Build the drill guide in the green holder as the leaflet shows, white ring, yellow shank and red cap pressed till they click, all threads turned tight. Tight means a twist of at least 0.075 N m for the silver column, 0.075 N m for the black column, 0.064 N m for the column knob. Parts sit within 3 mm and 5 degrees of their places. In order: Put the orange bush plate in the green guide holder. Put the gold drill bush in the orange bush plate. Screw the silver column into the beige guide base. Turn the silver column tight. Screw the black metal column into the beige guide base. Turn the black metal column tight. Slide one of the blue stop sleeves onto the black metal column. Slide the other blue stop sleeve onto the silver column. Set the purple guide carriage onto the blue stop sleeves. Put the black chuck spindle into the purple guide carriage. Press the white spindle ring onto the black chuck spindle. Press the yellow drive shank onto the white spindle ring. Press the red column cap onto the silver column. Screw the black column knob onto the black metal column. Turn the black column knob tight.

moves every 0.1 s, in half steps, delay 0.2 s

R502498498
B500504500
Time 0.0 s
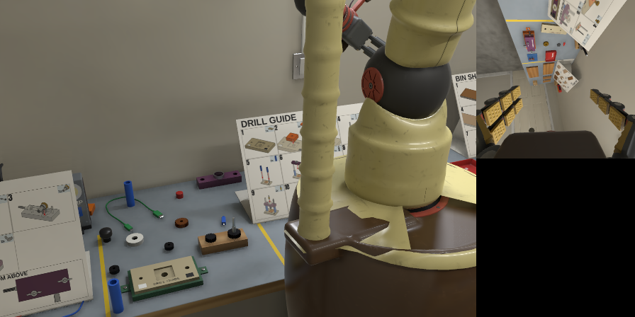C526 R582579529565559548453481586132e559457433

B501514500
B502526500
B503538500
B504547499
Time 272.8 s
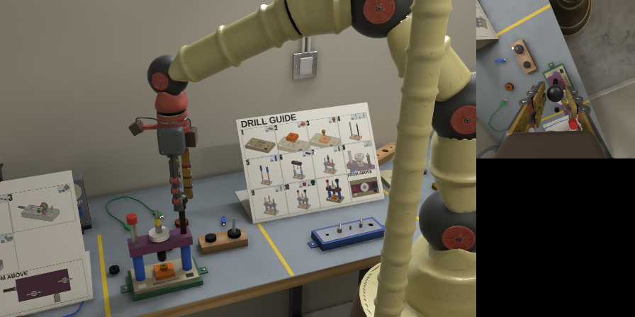C526 R463640475500600500494500400043e558535447

R504496498500386502500
R504496500500388500500
R502496500500388500500
R502496500500386500500
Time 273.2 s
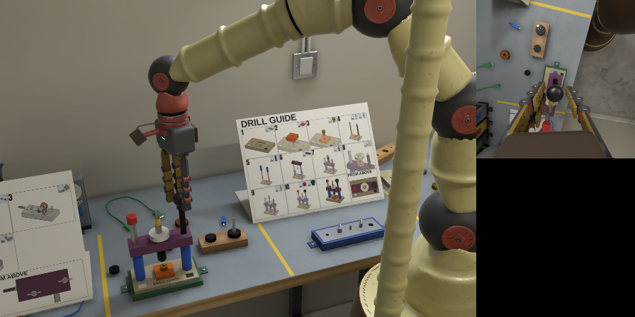C526 R464640475500600500562500422043e559534447

R502496500500386500500
R504496498500388500500
R504496498500388500500
R504496498500386500500
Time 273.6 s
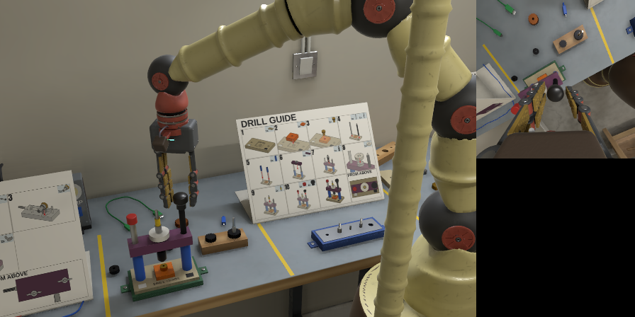C526 R463640475500600500600500494043e558534447

R502496500500386500500
R502498500500386500500
R502498500500388500500
R504496498500388500500
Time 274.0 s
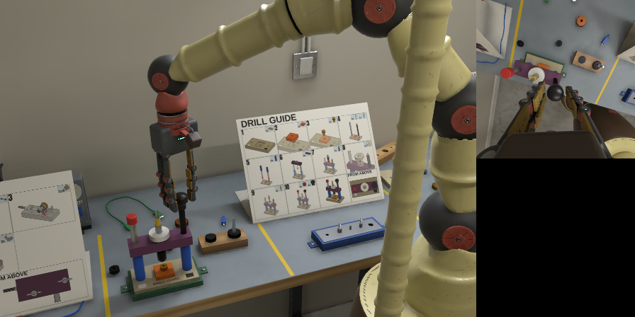C526 R463640475500600500571500570043e558534447

R504496498500386500500
R502496498500386502500
R502496498500388500500
R502496498500388500500
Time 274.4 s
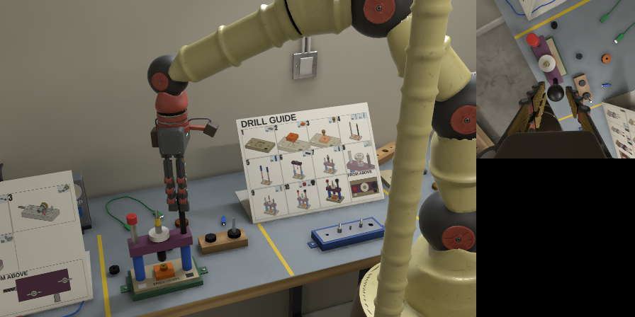C526 R464640475500600500495500600043e558534447

R502496498500386500500
R502498500500386500500
R504496500500388500500
R504496498500388500500
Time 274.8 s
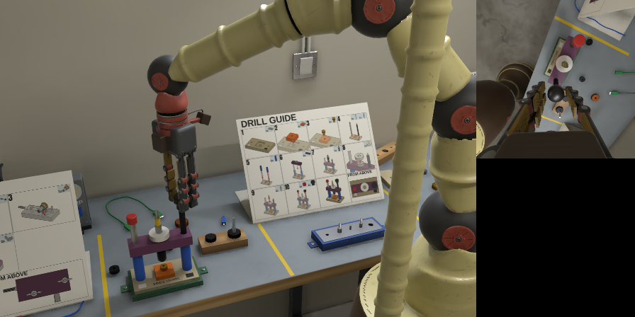C526 R463640475500600500422500563043e558534447

R504496498500386502500
R502496498500386502500
R502496498500388500500
R502496498500388500500
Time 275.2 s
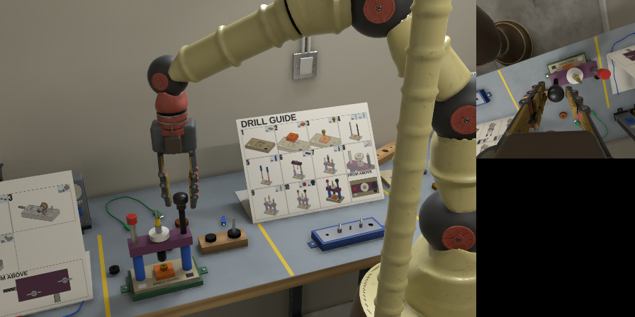C526 R463640475500600500401500484043e558534447

R502498498500394500500
R504496498500432500500
R504496498
hold
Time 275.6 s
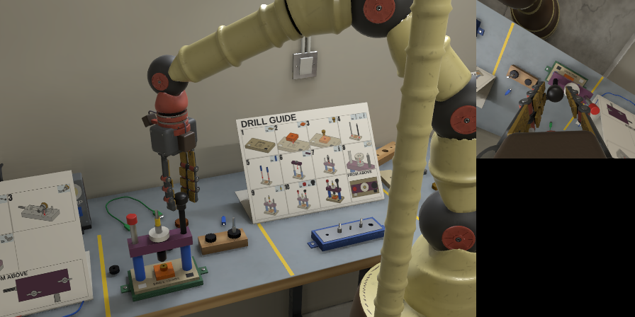C526 R463640475500600500444500417043e558534447

hold
R502496500500500500480
hold
hold
hold
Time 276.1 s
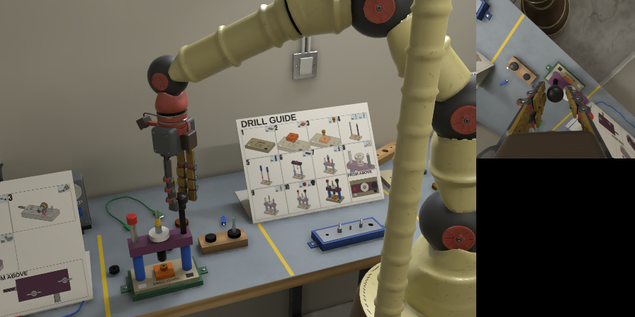C526 R463640475500600500453500412043e558534447

hold
hold
hold
hold
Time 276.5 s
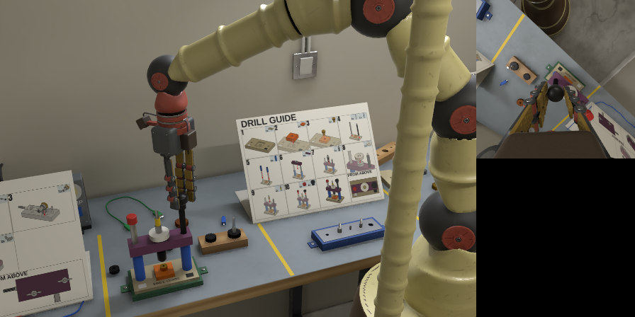C526 R463640475500600500453500412032e558534447

hold
hold
R504498498500526502500
R504498498500570502500
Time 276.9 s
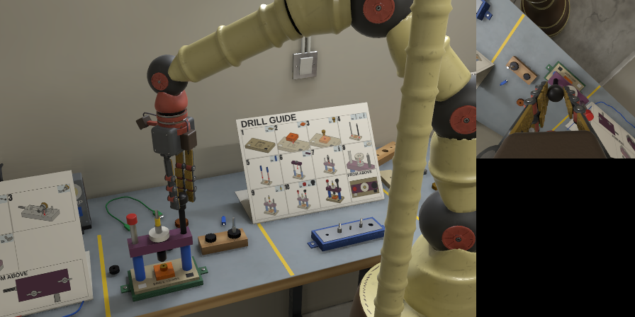C526 R463640475500600500453500412031e558534447

R504496498500602500500
R502496498500612500500
R504496498500612500500
R504496498500612500500
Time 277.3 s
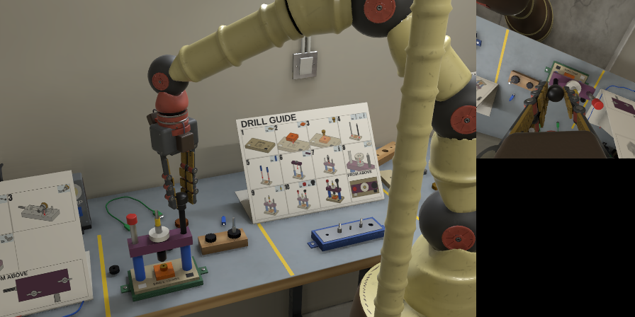C526 R463640475500600500427500432031e558534447

R504496498500614500500
R504496498500614500500
R504496498500612500500
R504496498500612500500
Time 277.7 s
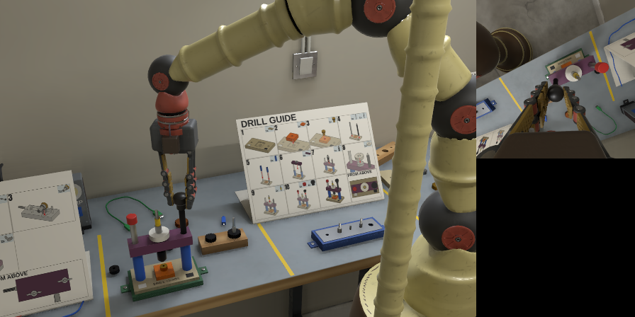C526 R463640475500600500400500509031e559534447

R504496498500614500500
R504496498500614500500
R504496498500614500500
R504496498500614500500
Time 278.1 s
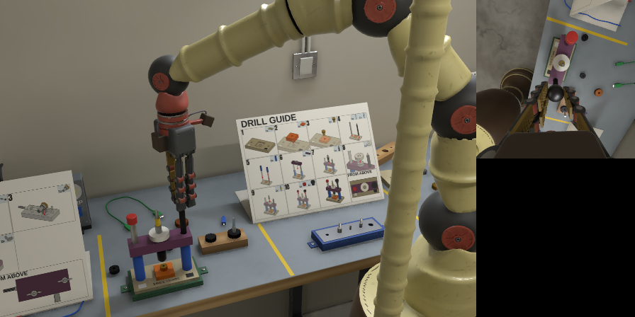C526 R463640475499600500449500586031e559534447

R504496498500612500500
R504496498500612500500
R504496498500614500500
R504496498500614500500
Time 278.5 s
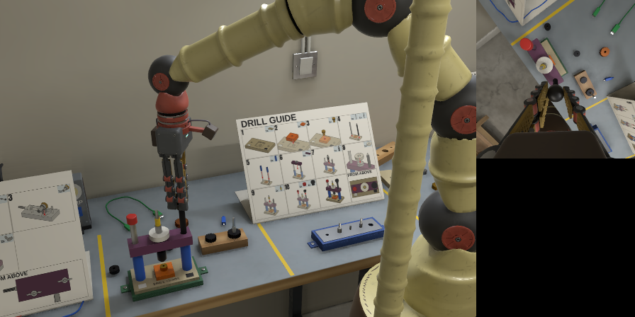C526 R463640475499600500530500596031e559534447

R504496498500614500500
R504496498500612500500
R504496498500612500500
R504496498500614500500
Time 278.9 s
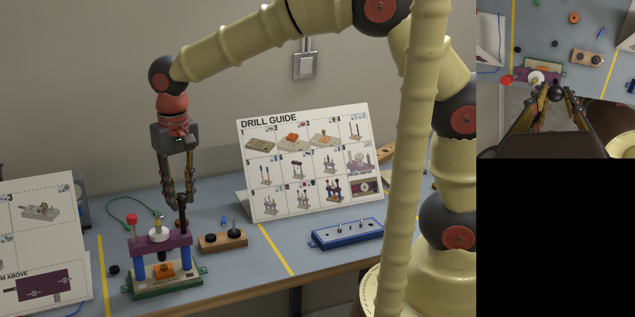C526 R463640475500600500591500541031e559534447

R504496498500614500500
R504496498500614500500
R504496498500614500500
R504496498500612500500
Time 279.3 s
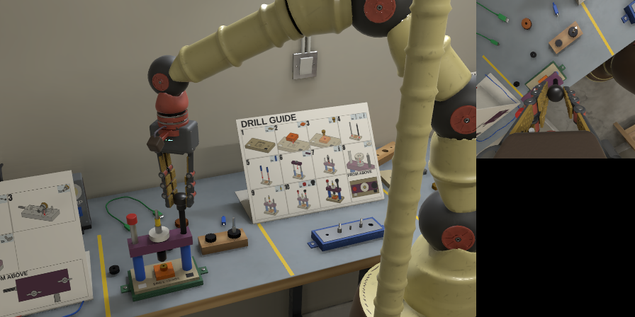C526 R463640475500600500592500460031e559534447

R504496498500612500500
R504496498500614500500
R504496498500588500500
R504496498500544500500
